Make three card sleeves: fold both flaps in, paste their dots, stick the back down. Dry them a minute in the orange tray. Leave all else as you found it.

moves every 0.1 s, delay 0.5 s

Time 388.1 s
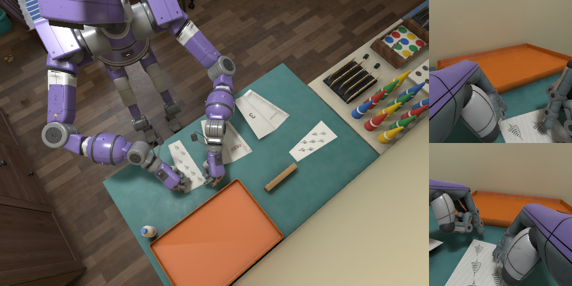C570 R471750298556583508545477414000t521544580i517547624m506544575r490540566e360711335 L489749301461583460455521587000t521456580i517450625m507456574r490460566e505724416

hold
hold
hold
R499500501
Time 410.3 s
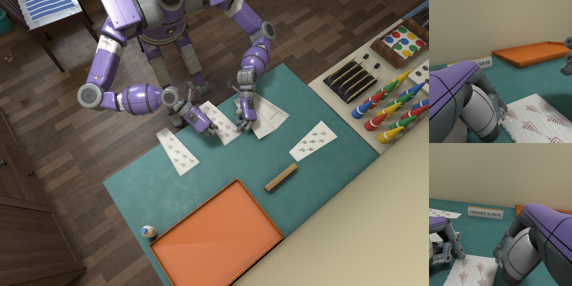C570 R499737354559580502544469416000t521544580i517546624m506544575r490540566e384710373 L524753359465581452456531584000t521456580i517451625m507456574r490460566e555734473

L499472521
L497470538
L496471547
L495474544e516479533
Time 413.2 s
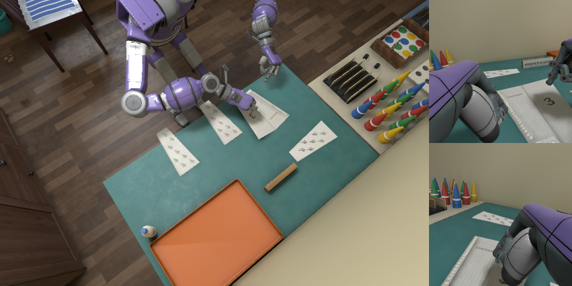C570 R540737382556580519567469433000t521544580i517546624m506544575r490540566e424710366 L555737414481581444432531567000t521456580i517452625m507456574r490460566e560724530

R492518473 L519517470501499501500
R495521483500500501500 L513521478
R499519492 L506523489e496506492
R501512499 L502525497
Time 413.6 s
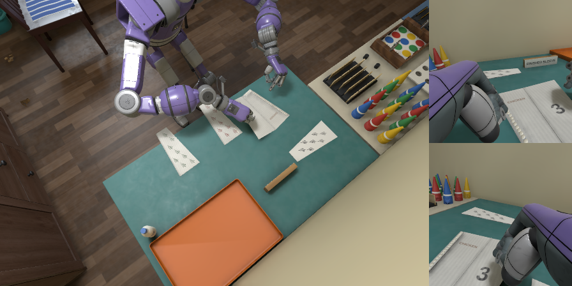C570 R535742368555581521568471433000t521544580i517546624m506544575r490540566e417708366 L562742400480581445432529567000t521456580i517452625m507456574r490460566e561728517

L501522500
L499514501
hold
hold
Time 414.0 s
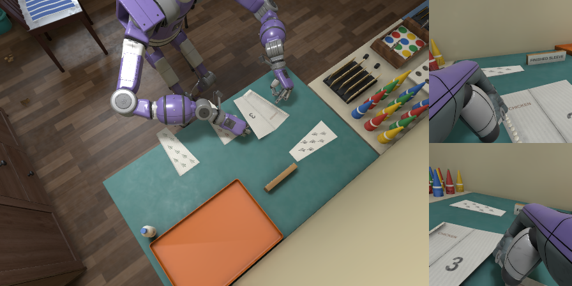C570 R533750361554581521569472433000t521544580i517546624m506544575r490540566e415709366 L568750391479582446431527567000t521456580i517452625m507456574r490460566e560731509

hold
hold
R500500499
R501500498
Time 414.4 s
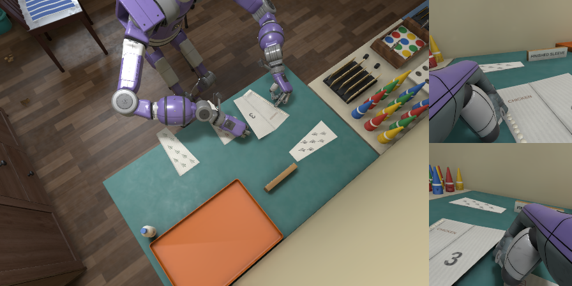C570 R533751361554581521569472433000t521544580i517546624m506544575r490540566e416709367 L568753391480581444432529567000t521456580i517452625m507456574r490460566e559732509

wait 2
R500501499
hold
R501502499
R503505501e503499499
R505507504e505502500
R508506506
R509502507
R508493505
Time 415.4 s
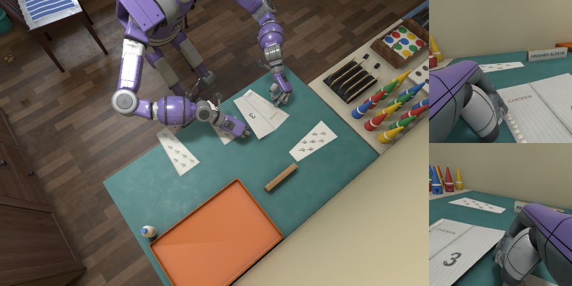C570 R533751360554581521569472433000t521544580i517546624m506544575r490540566e416709367 L568753391480581444432529567000t521456580i517452625m507456574r490460566e559732509

R507485505
R509482506i500502501
R512482509
R514484511i499503501
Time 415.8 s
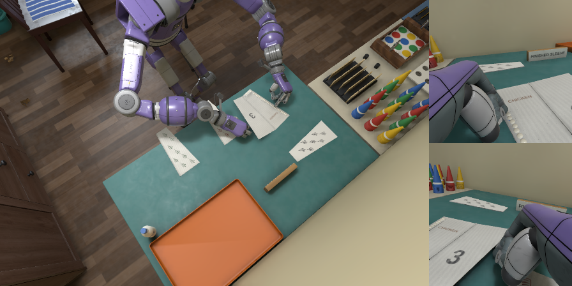C570 R535753362554581521569472433000t521544580i517546624m506544575r490540566e418711367 L568753391480581444432529567000t521456580i517452625m507456574r490460566e559732509

R516487512
R520489515
R522493517e523501500
R523499518
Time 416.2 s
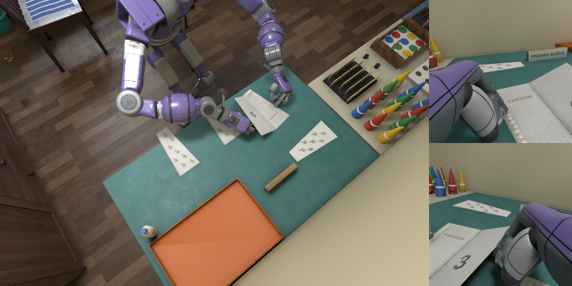C570 R538747365554581521569472433000t521544580i518546624m506544575r490540566e421709366 L568753391480581444432529567000t521456580i517452625m507456574r490460566e559732509

R523503518
R523508518
R521511515
R516514512
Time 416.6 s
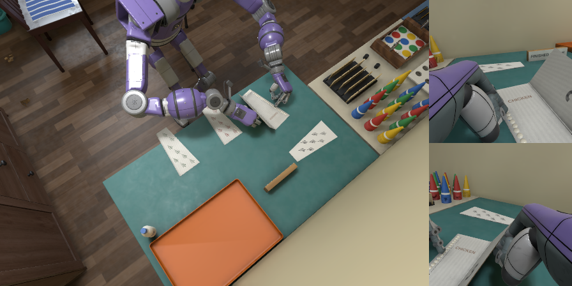C570 R545742371554581521569472433000t521544580i517549625m506544575r490540566e429709366 L568753391480581444431529567000t521456580i517452625m507456574r490460566e559732509

R511516508
R507514505i500499500
R504510502 L500510501
R502506501 L500505501i499500499
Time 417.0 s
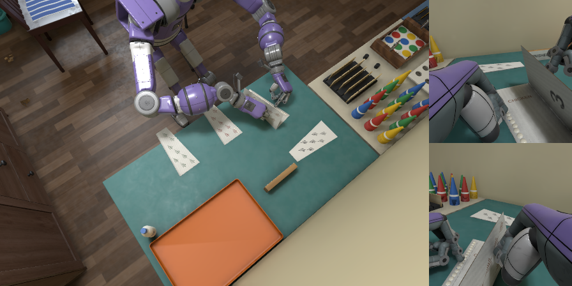C570 R555743378554581521569472433000t521544580i517549625m506544575r490540566e439714368 L568753391480581444431529567000t521456580i517452625m507456574r490460566e558732509

R502504500i500499500 L501499503
R501503500 L505492509
R500503500 L506486516i500502499
R499504500 L493487523i500500501
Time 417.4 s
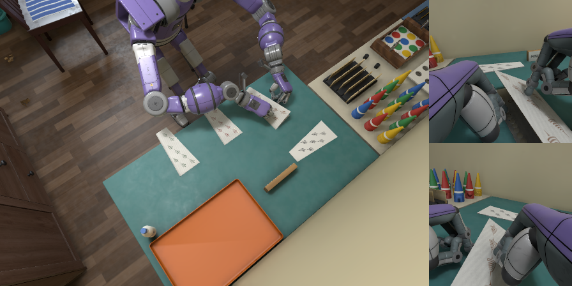C570 R559749382554581521569472433000t521544580i517549625m506544575r490540566e442718370 L568753391480581444431529567000t521456580i517452625m507456574r490460566e559732509

R500506500 L476494526i500499501
R500507500e500500500 L466498527i500501500
R500507500 L465498526i500501500
R500508499i500502500 L465499524e493503520
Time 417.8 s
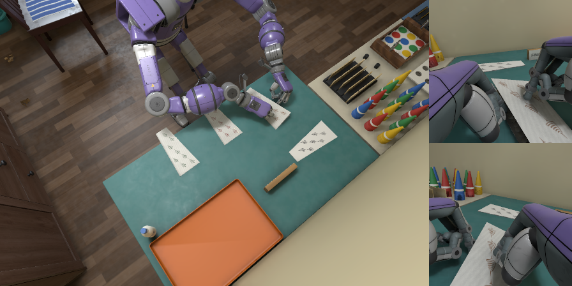C570 R559750382554581521569472433000t521544580i517547624m506544575r490540566e443718371 L569751393480582446431528567000t521456580i517452624m507456574r490460566e560730512

R499510500 L466500518i500498501e493504514
L467503508
R500508500i499502501 L471504499
L473506494
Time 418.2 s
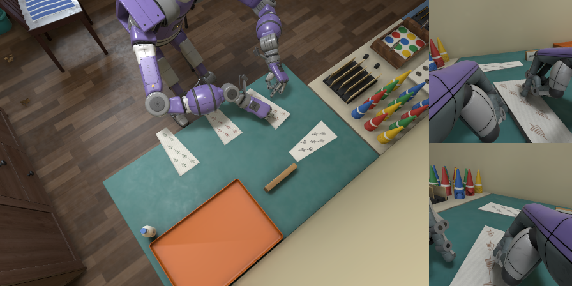C570 R559752382554581521569472433000t521544580i517547624m506544575r490540566e443719371 L559749404480581446431528567000t521456580i518454624m507456574r490460566e557731522

Ri499503501 L476506492
Ri499504501 L485504494
hold
hold
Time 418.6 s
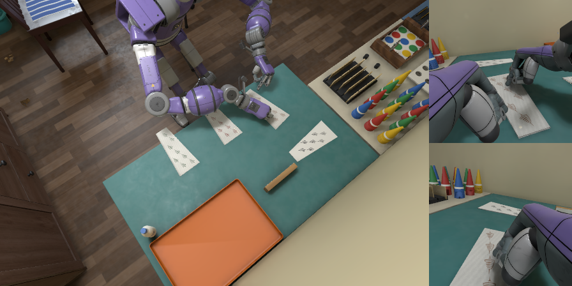C570 R559753382555581521568471433000t521544580i518546624m506544575r490540566e442719371 L545749410480581445431528567000t521456580i518453624m507456574r490460566e554735525

Ri499504501
Ri499505502
Ri499506502
L501501499
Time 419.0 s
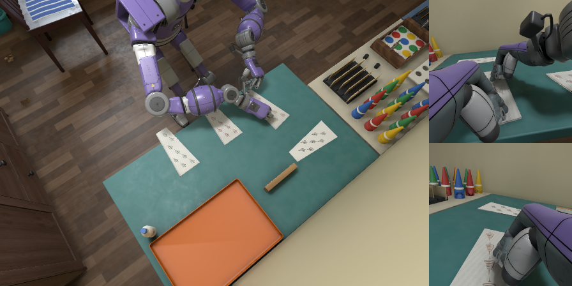C570 R559753382555581521568471433000t521544580i517547624m506544575r490540566e442719371 L537750408480581446431528567000t521456580i518453624m507456574r490460566e550740521

Ri499503501 L501501498
Ri499504501
Ri499503501
hold
Ri499504501
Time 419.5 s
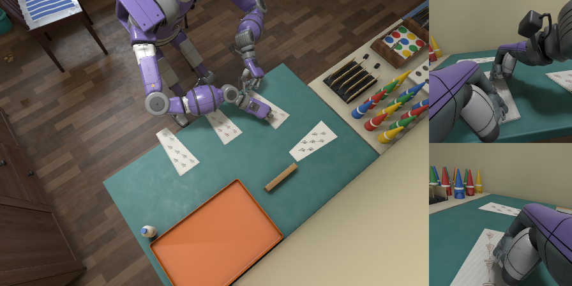C570 R559753382555581521568471433000t521544580i517548624m506544575r490540566e442719371 L537750408480581446431528567000t521456580i518453624m507456574r490460566e550740521

Ri499503501 L501503499
R500508500 L501507498
Ri499504501 L500510497
Ri499502501 L500510498
L500507499
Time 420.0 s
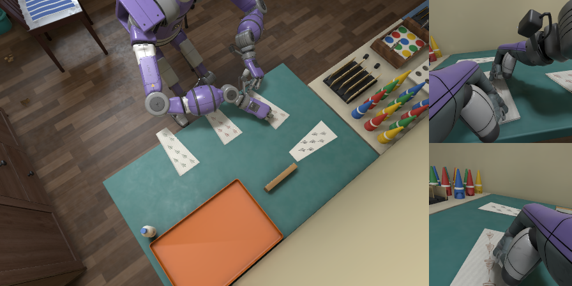C570 R559753382555581521568471433000t521544580i517547624m506544575r490540566e442719371 L537751408480581446431528567000t521456580i518453624m507456574r490460566e550740521

hold
Ri500501500 L501506500i499499500
L502506501
L504506503i499498501
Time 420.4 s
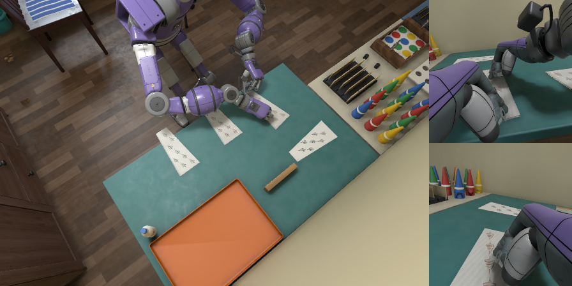C570 R559753382555581521568471433000t521544580i517548624m506544575r490540566e442719371 L537753407480581445431528567000t521456580i518453624m507456574r490460566e549741521

L508505507
Ri499502501 L514504507i499497501
L519504503
Ri499500500 L524504495e512489499
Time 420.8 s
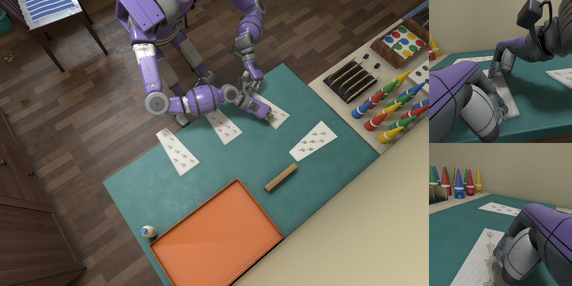C570 R559753382555581521568471433000t521544580i517548624m506544575r490540566e442719371 L537753407480581445431529567000t521456580i518453624m507456574r490460566e549741521

Ri500499499 L528504486502500501500e513490490
L531504480e512492483
L531504478502500501500i499494502e510493481
Ri500497499 L530504477502500501500e509493479
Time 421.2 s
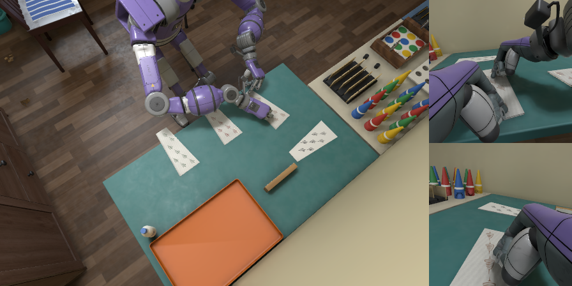C570 R559753382555581521568471433000t521544580i517548624m506544575r490540566e442719371 L540753409480581445431528567000t521456580i517453624m507456574r490460566e551738524

Ri500498500 L530504476502499501500i498493502e508493478
Ri501495499 L530504477502499501500i498492502
Ri501494498 L530504478
Ri501496498 L530504478501500502500
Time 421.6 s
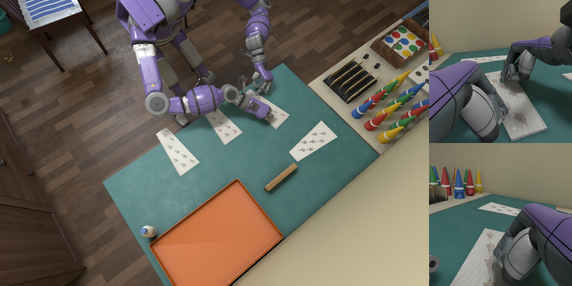C570 R559753382555581521568471433000t521544580i517548624m506544575r490540566e442720371 L551753403479581446431527568000t521456580i518456623m507456574r490460566e556734519

Ri500496498 L530504477502500502500
L530504477i498492502
Ri501494498 L529504477502499501500
Ri501494498 L525504480
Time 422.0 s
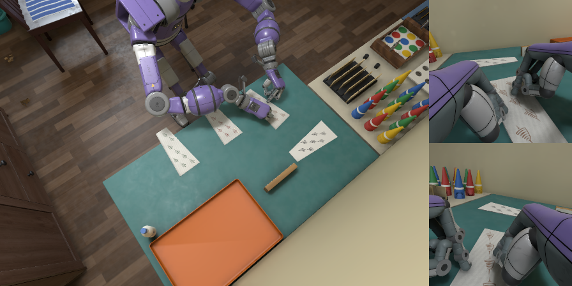C570 R559753382555581521568471433000t521544580i518547624m506544575r490540566e442719371 L563753394478582448431524568000t521456580i518454624m507456574r490460566e559731509

Ri501492497 L519504486i498491503
R501502498i500495498 L512499488
R504492493501500502500i500496498 L507490487i498491503
R509487483502500502500i500496498 L503487487i499494501
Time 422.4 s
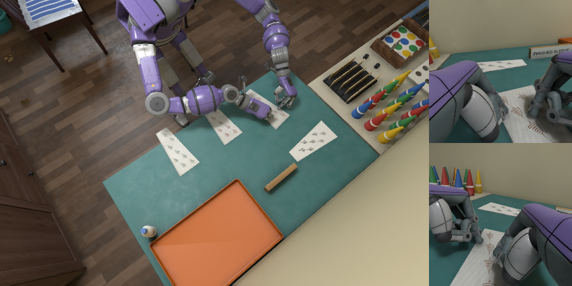C570 R559753382555581521568471433000t521544580i517547624m506544575r490540566e443719371 L575753385476583449431522569000t521456580i518454624m507456574r490460566e562727499

R515488471502500502500i500499500 L500491493i500503499
R519496464503500503500i500502501
R520499460503500503500e522476497 Li501508498
R516498467502500503500e519479498 Li501504499
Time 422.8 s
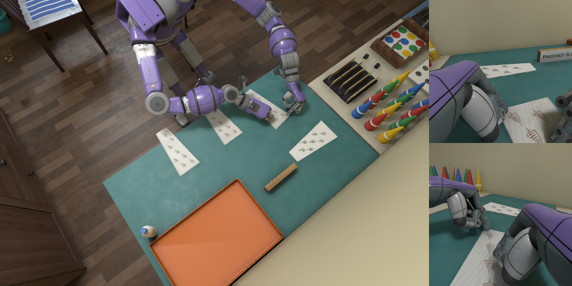C570 R560753381554581521569472433000t521544580i518544623m506544575r490540566e443718371 L581752379475583450430521568000t521456580i517449626m507456574r490460566e562724492

R508498483501500501500i499502501e510489499 L500500500
R501500496i499502501
hold
hold
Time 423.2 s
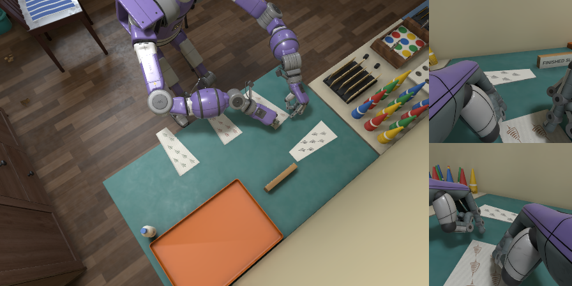C570 R566749369551582524570477432000t521543581i518544623m506544575r490540566e450710369 L582749376476583450430521568000t521456580i517449625m507456574r490460566e562723490

hold
Ri500501500
R500501501 L500500501
hold
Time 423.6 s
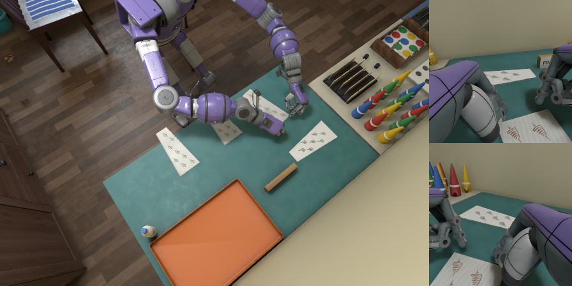C570 R569749363550583526570479432000t521544580i517547624m506544575r490540566e453707368 L582749376476583450430521568000t521456580i518452624m507456574r490460566e562724490

hold
hold
R502504498 L502505497e501497498
R504509496 L504509495
R504512496 L504511496
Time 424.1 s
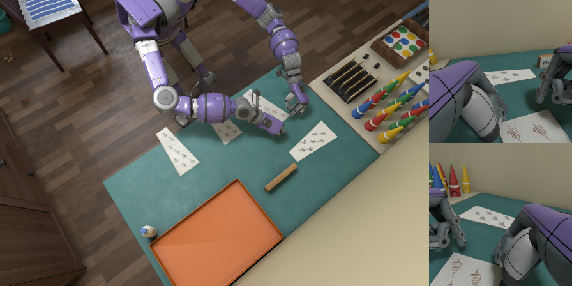C570 R569749363550583526570479432000t521544580i517548624m506544575r490540566e453707369 L582749376476583450430521568000t521456580i518452624m507456574r490460566e562724491

R501511499 L501510499
R497506503 L497506503
R492501506 L492502506
R479500511i499503501 L482500509
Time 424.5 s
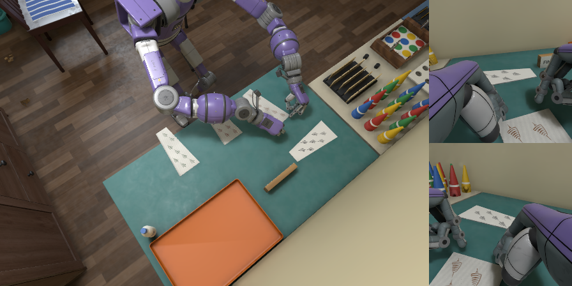C570 R570751362550583526570479432000t521544580i517548624m506544575r490540566e454708369 L583751375476583450430521568000t521456580i518452624m507456574r490460566e562723490

R467500516i500499500 L472500511
R466500521i499503501 L471500516
R474501524e475506498 L476500521
R483500521i500499500 L483501520
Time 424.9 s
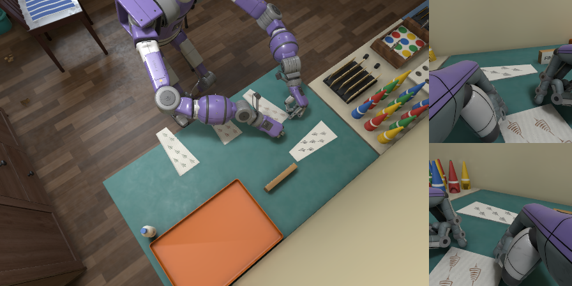C570 R569754363550583526570479432000t521544580i517548624m506544575r490540566e453710369 L582754376476583450430521568000t521456580i518452624m507456574r490460566e562724491

R489499515 L488499515
R494492507 L494491508500501500500
R496484503500500500500 L497482508
R488475506498500498500 L492478519498501499500
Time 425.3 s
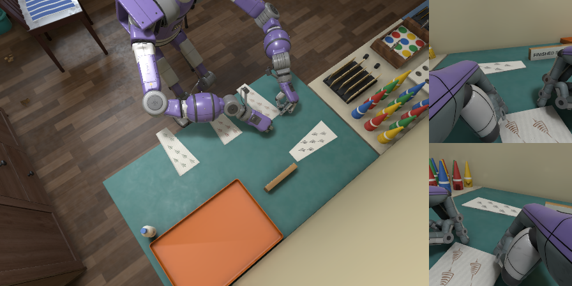C570 R556754371550583525570479431000t521544580i517551625m506544575r490540566e440714368 L571754383476583450430521568000t521456580i518452624m507456574r490460566e560729498

R477472512496500496500 L484480533497501498500
R470470517495500495500 L480481540497500497500e502494540
R472473517495501495500 L480481541497500497500e502490541
R483484510 L481482540497501497500
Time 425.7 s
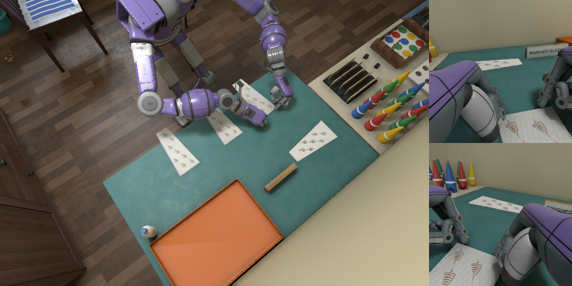C570 R553750375550583525570479432000t521544580i517548625m506544575r490540566e437713367 L567750387476583450430521568000t521456580i518452624m507456574r490460566e561729503

R493494504 L482483538497501497500
L489489523
hold
R501501499 L500500500
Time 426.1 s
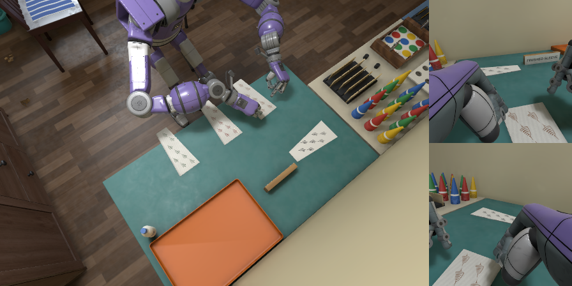C570 R542738381556581519567470433000t521544580i517548625m506544575r490540566e426711366 L560741402479582446431527567000t521456580i518452624m507456574r490460566e562726519

hold
hold
Rt499500508i499508502m500499504r500500501
Rt498492529i499527504m499503521r500498514
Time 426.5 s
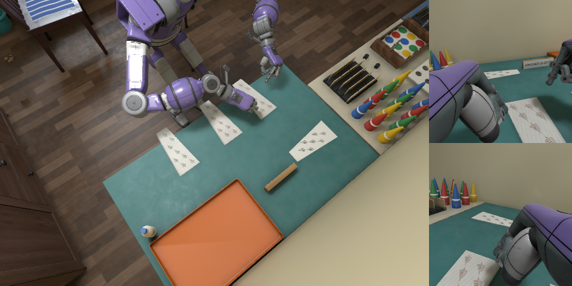C570 R540737382556581519567469433000t521544580i517548625m506544575r490540566e425711366 L555737413481581444433531567000t521456580i518452624m507456574r490460566e561723529

Rt495468543i500544503m498524542r499509538
Rt495449534i502544498m499549543r497545553
Rt496454515i502533495m499558528r498565540
Rt498471500i503517496m500535511r499550518
Rt499488498i503510497m500520501r500529500
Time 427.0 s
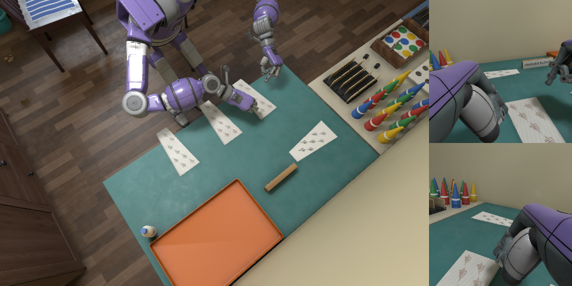C570 R540737382556581519567469433000t521544585i517552626m506543577r490540567e425711366 L555737413481581444433531567000t521456580i518452624m507456574r490460566e561723529

Ri503504499r500511498
Rt500498500
hold
Rr500501500
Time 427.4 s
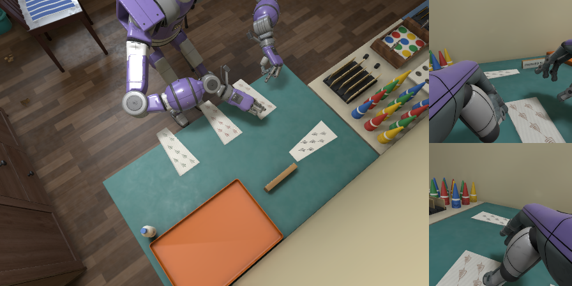C570 R541737382556581519567469433086t515496624i518599626m504595626r488589623e425711366 L556737413481581444433531567000t521456580i518452624m507456574r490460566e561723529

R500499499499500500500t500503501i500497501m500498500r500497500 L501497499
R498492496492503498500t500508501i500492501m500492500r500491500e500498499 L510482492
R495484492485506496500t500512501i500489501m500488500r500488500 L519466483
R494479491481508495500t500512500i500488500m500488500r500488500 L524457479
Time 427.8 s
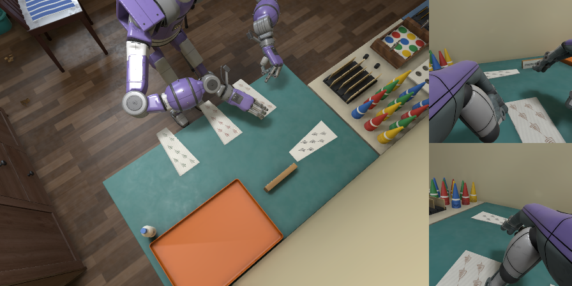C570 R541737382556581519567469433096t515488623i521605624m504606625r488606621e425711366 L556737413481581444433531567000t521456580i518452624m507456574r490460566e561723529

R495479490481509495500t500512500i500489500m500488500r500488500 L524456479
R495480490481509495500t500512500i500488500m500488500r500488500 L524456479
R495481490481508495500t500514500i500488500m500488500r500488500 L522460481e511480473
R495480490481508495500t500512500i500489500m500488500r500488500 L514473488
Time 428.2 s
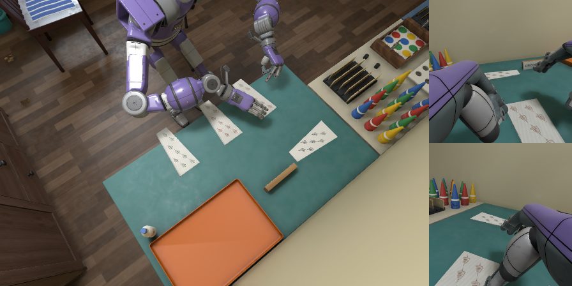C570 R540735380558581511565463433092t515493624i521600626m504601625r488600621e425710366 L558732411481581444433531567000t521456580i518452624m507456574r490460566e564721525

R496481490481508495500t500511500i500488500m500488500r500488500 L505490496
R496482491481509495500t500509500i500488500m500488500r500488500e506502500
R496481490480509495500t500509500i500494500m500495500r500495500
R496481489480508494500t500502500i500495500m500495500r500495500
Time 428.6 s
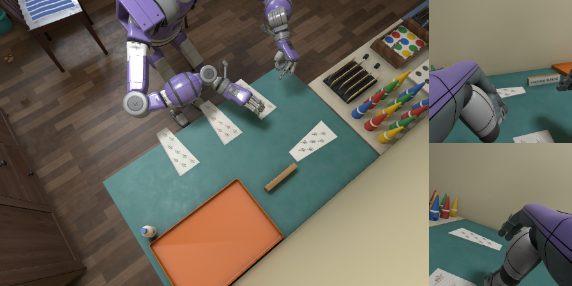C570 R538726375563575482553441440062t515508624i521585626m504586625r488585621e426712366 L568714402481581444433531567000t521456580i518452624m507456574r490460566e569713513

R496483490482508495500t500503500m500497500
R497490494489505497500m500498500
Rt501508498i500495499m500497499
Rt500501500i500499500m500499500
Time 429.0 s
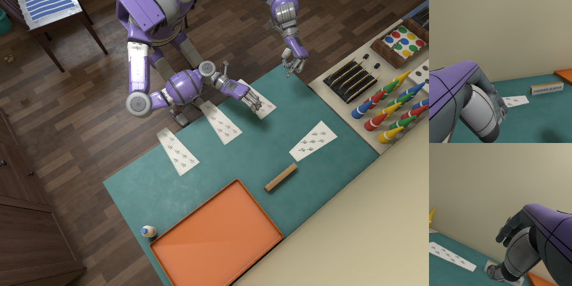C570 R536717370564562455542422453034t515522624i521570626m504571626r488570622e428713367 L571709400481581444433531567000t521456580i518452624m507456574r490460566e570712511

R500500500t500501500i500501500
Rt500498501i500502500
B497503499
B492508497
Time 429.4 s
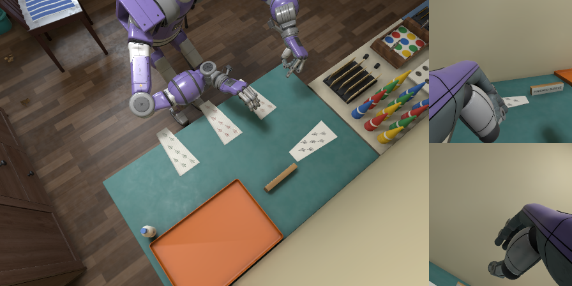C570 R534711366563547438533412467027t515525624i521567626m504568626r488567622e429714367 L571709400481581444433531567000t521456580i518452624m507456574r490460566e570712511

B485514494
B479519492
B474524491
B470529489
B467532488
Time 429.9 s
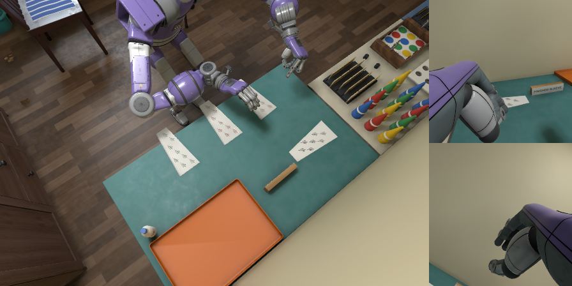C570 R534711366563547438533412467025t515527624i521566625m504567625r488567622e429714369 L570709400481581444433531567000t521456580i518452624m507456574r490460566e570712513

B463535487
B462536486
B461538485
B461538486
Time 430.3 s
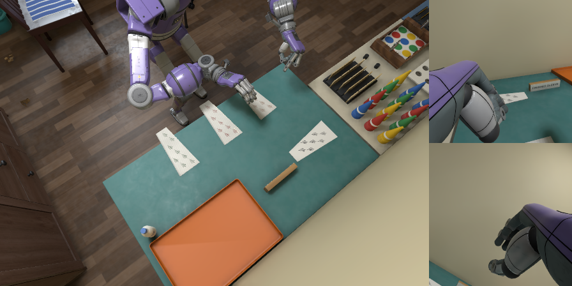C570 R531711377561547436532412466025t515527624i521567625m504567625r488567622e425714384 L568709410480581445434531569000t521456580i518452624m507456574r490460566e570712523

B461537486
B463535486
B467531488
B470529489
